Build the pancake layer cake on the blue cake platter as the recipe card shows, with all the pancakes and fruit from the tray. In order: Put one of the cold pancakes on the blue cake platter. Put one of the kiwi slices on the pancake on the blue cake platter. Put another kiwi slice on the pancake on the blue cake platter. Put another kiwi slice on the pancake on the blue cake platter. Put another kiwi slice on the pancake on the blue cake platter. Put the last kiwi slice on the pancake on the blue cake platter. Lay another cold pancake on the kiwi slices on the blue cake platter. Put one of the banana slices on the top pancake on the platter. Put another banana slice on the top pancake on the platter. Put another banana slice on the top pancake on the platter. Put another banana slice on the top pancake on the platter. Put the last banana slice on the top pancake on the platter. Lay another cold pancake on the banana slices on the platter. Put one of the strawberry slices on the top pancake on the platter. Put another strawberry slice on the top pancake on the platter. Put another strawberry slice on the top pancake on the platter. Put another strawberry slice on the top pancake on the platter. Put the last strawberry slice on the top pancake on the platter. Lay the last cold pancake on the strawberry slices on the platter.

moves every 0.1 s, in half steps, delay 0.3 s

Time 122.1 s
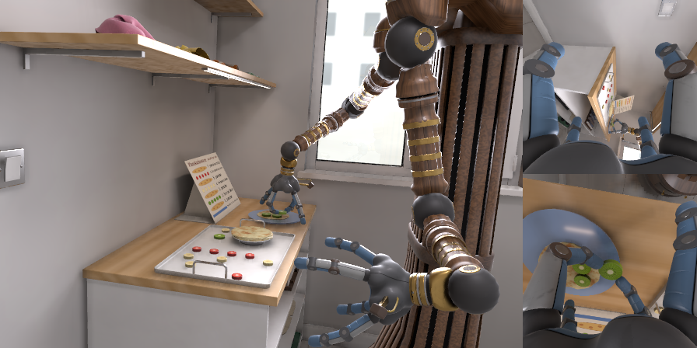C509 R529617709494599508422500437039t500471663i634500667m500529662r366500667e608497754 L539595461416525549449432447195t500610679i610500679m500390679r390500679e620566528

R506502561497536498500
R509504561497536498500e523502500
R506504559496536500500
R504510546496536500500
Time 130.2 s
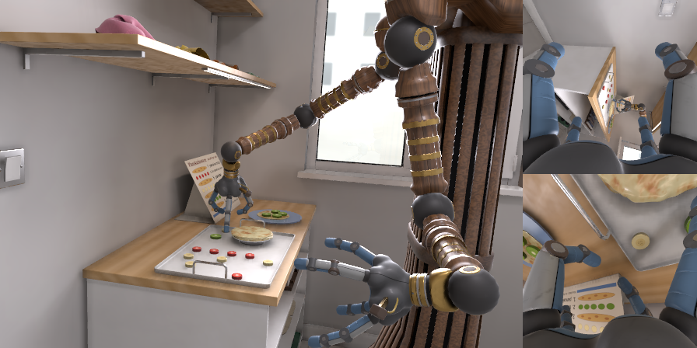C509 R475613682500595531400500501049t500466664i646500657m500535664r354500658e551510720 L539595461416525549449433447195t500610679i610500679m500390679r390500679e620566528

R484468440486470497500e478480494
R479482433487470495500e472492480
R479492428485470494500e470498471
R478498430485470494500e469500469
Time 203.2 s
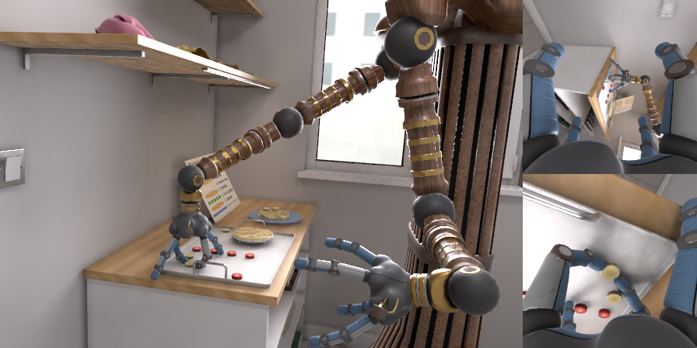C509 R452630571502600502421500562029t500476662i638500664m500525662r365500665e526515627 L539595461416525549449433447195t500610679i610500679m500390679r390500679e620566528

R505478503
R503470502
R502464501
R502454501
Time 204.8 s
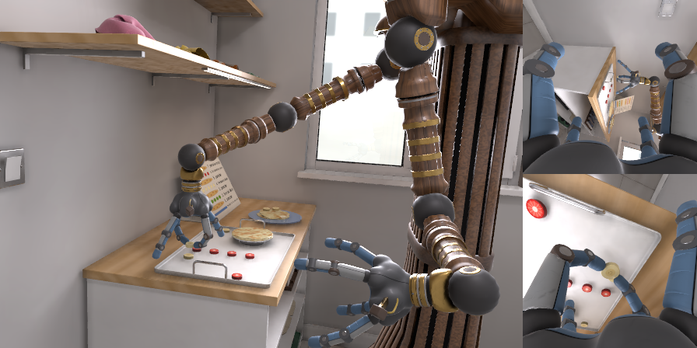C509 R452613571502600502421500562029t500476662i635500666m500525663r366500667e521511640 L539595461416525549449433447195t500610679i610500679m500390679r390500679e620566528

R530488572e508512590
R538496591e517514604
R540498599e525516606
R541500602e533518604
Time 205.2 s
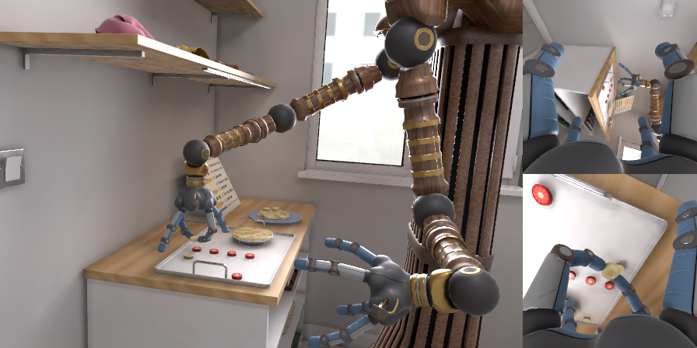C509 R455610579502600502421500562029t500476662i635500666m500524663r366500667e521512650 L539595461416525549449433447195t500610679i610500679m500390679r390500679e620566528

R541500602500500500500e537516600
R541498602e540512595
R541498602e543508589
R541500602e545508586
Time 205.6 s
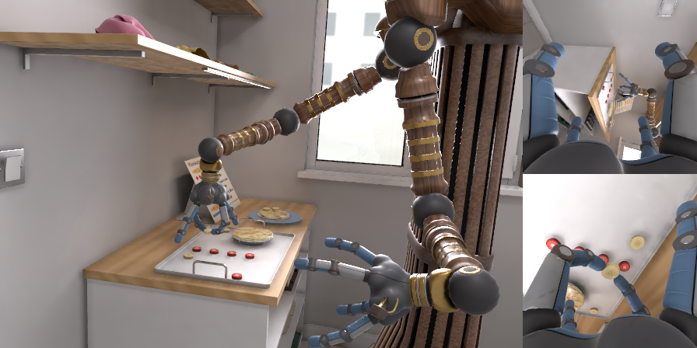C509 R463610600501600502421499562029t500476662i635500666m500524663r366500667e527516674 L539595461416525549449433447195t500610679i610500679m500390679r390500679e620566528

R541500602e549504583
R541500602e552502578
R541500602e556498576
R542500600499500497500e558496572
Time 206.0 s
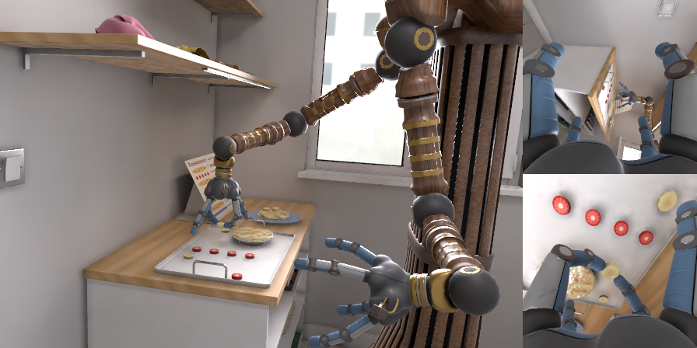C509 R471609619500600502421499562029t500476662i635500666m500524663r366500667e537518696 L539595461416525549449433447195t500610679i610500679m500390679r390500679e620566528

R539498601e559494570
R539498601e561492567
R541500602e563488564
R539500601e565484560
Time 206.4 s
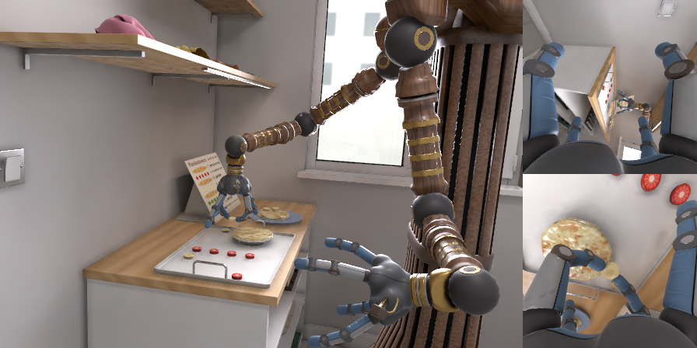C509 R481610644501600501421500562029t500476662i635500666m500524663r366500667e551518713 L539595461416525549449432447195t500610679i610500679m500390679r390500679e620566528

R540500599500498500500e565484556
R540498599e566482554
R539498601e566480549
R540498599e565480544
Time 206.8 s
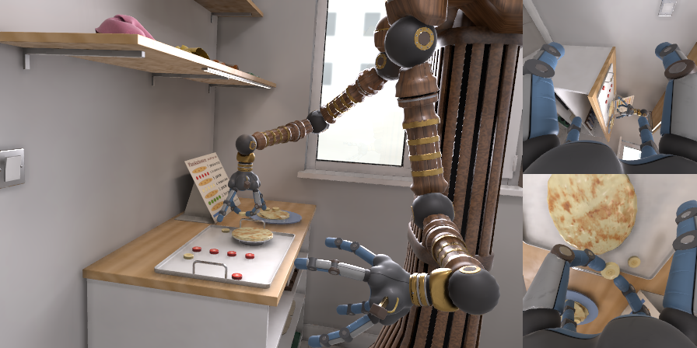C509 R489610666501600501421500561029t500476662i635500666m500524663r366500667e565516728 L539595461416525549449432447195t500610679i610500679m500390679r390500679e620566528

R541500597e564478541
R540498599e566478538
R540498599e564478534
R540498599e563476531
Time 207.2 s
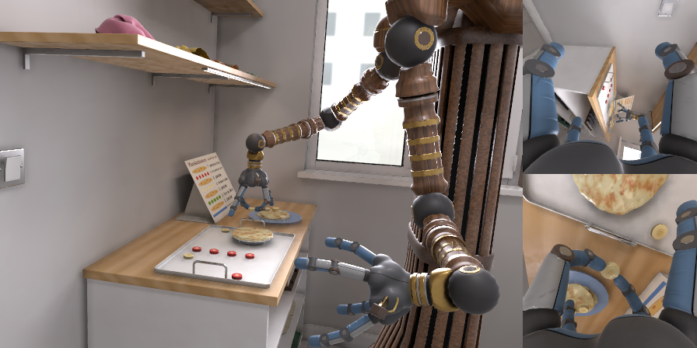C509 R498610687500600501420500561029t500476662i635500666m500524663r366500667e581512739 L539595461416525549449432447195t500610679i610500679m500390679r390500679e620566528

R539500596e559476527
R539504596e557480521
R537512593500500500500e553486516
R529528567e535498506
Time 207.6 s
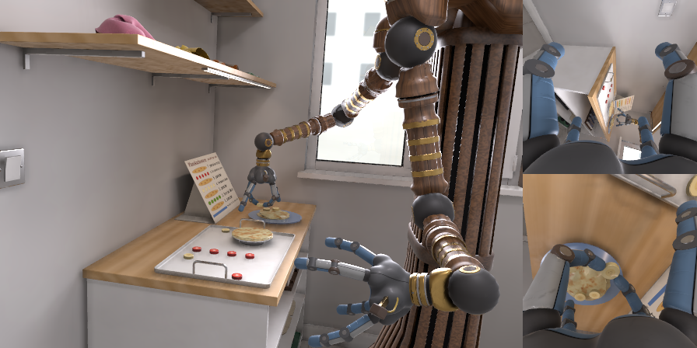C509 R507610709500600500420500561029t500476662i635500666m500524663r366500667e596507747 L539595461416525549449432447195t500610679i610500679m500390679r390500679e620566528

R518538540e515510497
R507534516e504514493
R502524504e499512495
R501516498e499510495
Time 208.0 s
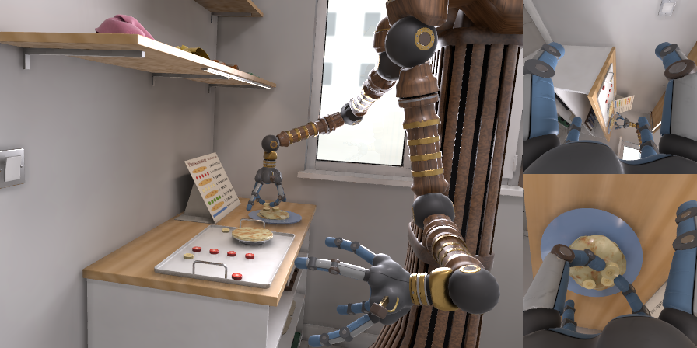C509 R513613726500600500420500561029t500476662i635500667m500524663r366500667e607504750 L540595461416525549449432447195t500610679i610500679m500390679r390500679e620566528

R502512497e498506496
R502510497
R501508498499500502500
R501504498t500500499i502500498m500500499r497500498
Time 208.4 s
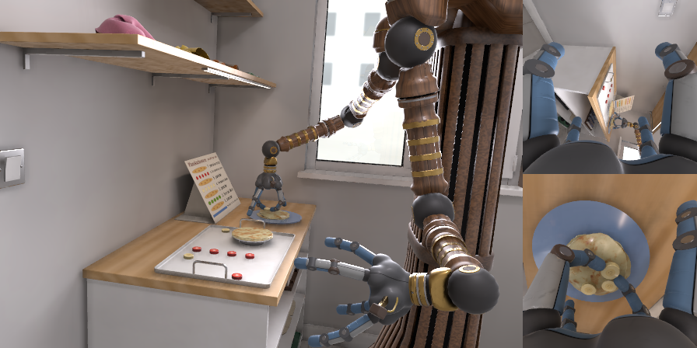C509 R514620728500600500420500561029t500476662i635500667m500524663r366500667e607507749 L539595461416525549449432447195t500610679i610500679m500390679r390500679e620566528

R501500498t500497500i507500494m500502500r492500494
Rt500495500i511500491m500504500r489500492
R501498498t500496501m500504501r491500493
hold
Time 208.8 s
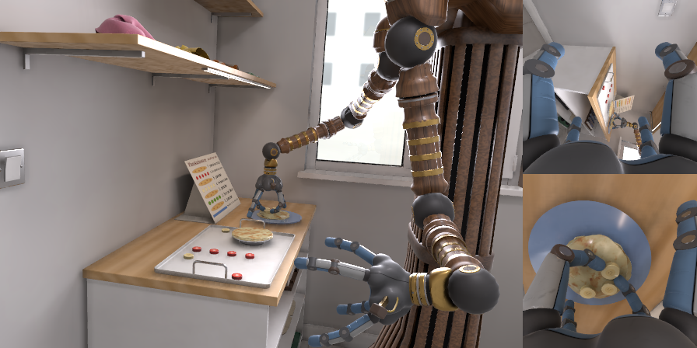C509 R514622728500600500420500561030t500476662i635500666m500525662r364500666e607508748 L539595461416525549449432447195t500610679i610500679m500390679r390500679e620566528

hold
hold
hold
R500498496
hold
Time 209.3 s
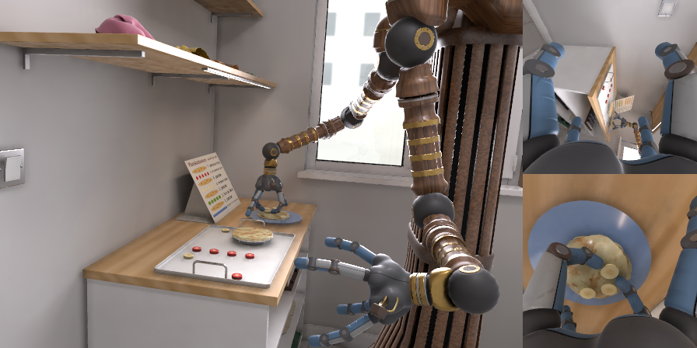C509 R514622728500600500420500561038t500471663i645500658m500529663r354500657e607508748 L539595461416525549449432447195t500610679i610500679m500390679r390500679e620566528

R500498496
hold
hold
hold
R501488498500494500500t500498500m500501500
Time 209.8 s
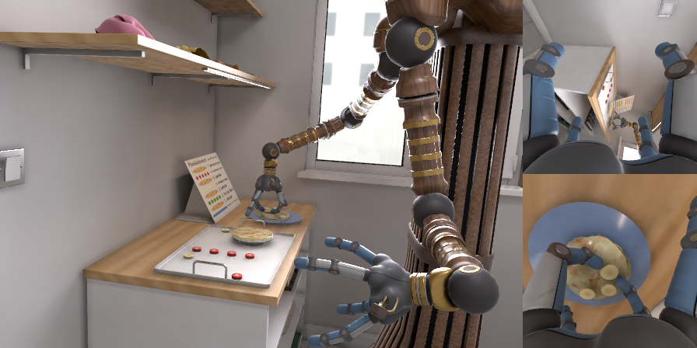C509 R514622727500600500420500561038t500471663i645500658m500529663r354500657e607508748 L539595461416525549449432447195t500610679i610500679m500390679r390500679e620566528

R500474496500486500500
R495456488500480500500t500499500
R490444473500476500500
R476452445500476500500e462472506
R463468416501476498500e438486495
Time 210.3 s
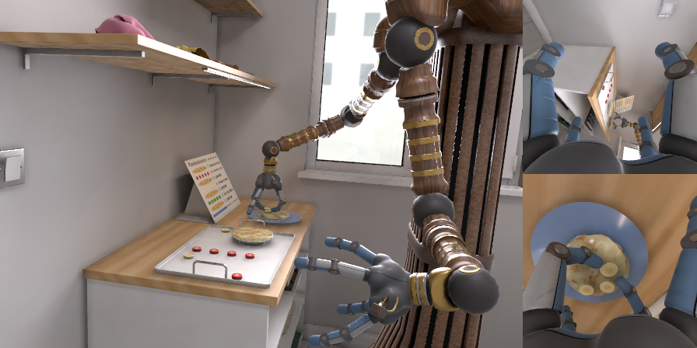C509 R514618727500600500416500555040t500469663i645500658m500530663r354500657e607507749 L539595461416525549449432447195t500610679i610500679m500390679r390500679e620566528

R455486401501474498500e427502483
R454496400500474500500e423508477
R455498401500476500500e424510472
R455496401500476500500e424512468
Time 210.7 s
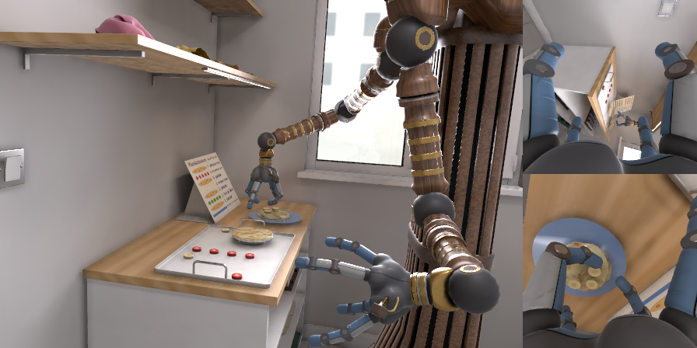C509 R507610714500600500408500538040t500470663i645500658m500530663r354500657e599501750 L540595461416525549449432447195t500610679i610500679m500390679r390500679e620566528

R455498401499474502500e421510464
R455498401499474502500e420508459
R455498401500476500500e420508454
R455498401500476500500e420506450
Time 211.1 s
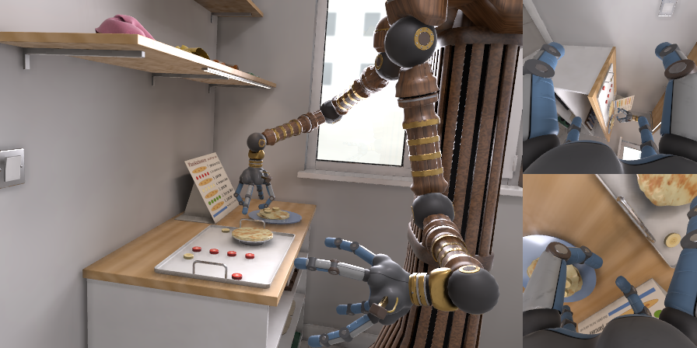C509 R497610692500600500402500520040t500470663i645500658m500530663r354500657e582504744 L539595461416525549449432447195t500610679i610500679m500390679r390500679e620566528

R455498401499474502500e423506445
R455498401499474502500e425504441
R455498401499476502500e426504437
R455498401499476502500e429504432
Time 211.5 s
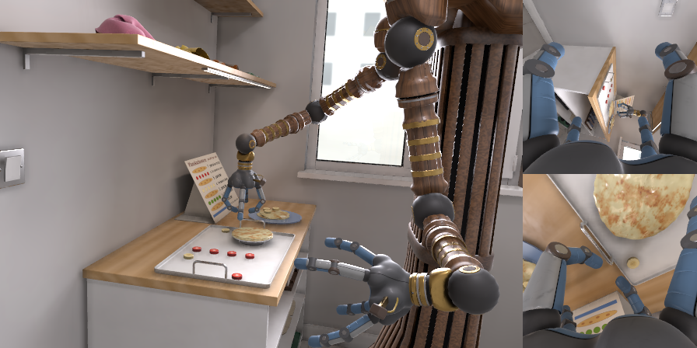C509 R486610670501600500400501501040t500470663i645500658m500530663r354500657e564505734 L539595461416525549449432447195t500610679i610500679m500390679r390500679e620566528

R456498403499476502500e431502428
R456498403499474502500e434500423
R456498403499474502500e436498419
R454498403499476502500e438498414
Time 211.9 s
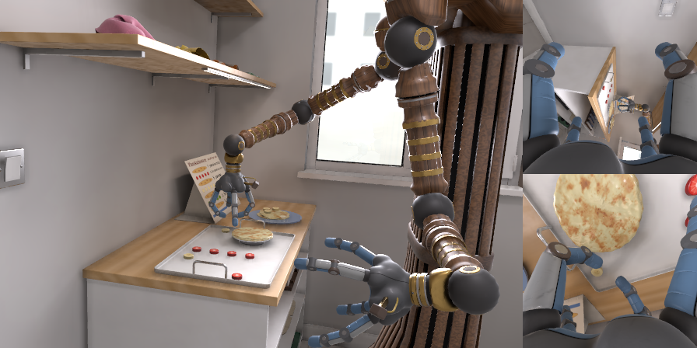C509 R476610649501600500402501482040t500470663i645500658m500530663r354500657e548506720 L539595461416525549449432447195t500610679i610500679m500390679r390500679e620566528

R456498403501476503500e443498410
R456498403501476503500e448496406
R456498403499474502500e453494402
R456498403499474502500e459496398
